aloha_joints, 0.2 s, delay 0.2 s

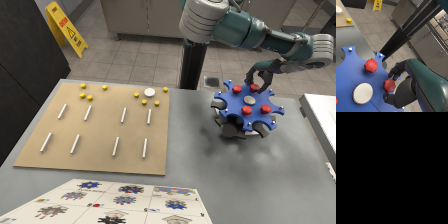R joints 84 8 -100 83 114 -92 -117, 412 78 157, 9 2 -100, -98 -18 -9, 38, tips 15 20 124, 24 73 125, 6 73 125, -10 40 66, -21 39 59. Torso joints 824. Base. Camera 808 -357 611, -58 13 -81, 17 98 4
[1.470, 0.138, -1.747, 1.452, 1.996, -1.609, -2.038, 0.40, 0.015, 0.020, 0.124, 0.024, 0.073, 0.125, 0.006, 0.073, 0.125, -0.010, 0.040, 0.066, -0.021, 0.039, 0.059, 0.824, 0.000, 0.000, 0.000]

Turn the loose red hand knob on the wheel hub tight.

[1.493, 0.070, -1.787, 1.432, 1.942, -1.708, -2.282, 0.40, 0.015, 0.020, 0.124, 0.024, 0.073, 0.125, 0.006, 0.072, 0.125, -0.010, 0.040, 0.066, -0.021, 0.039, 0.059, 0.825, 0.000, 0.000, 0.000]
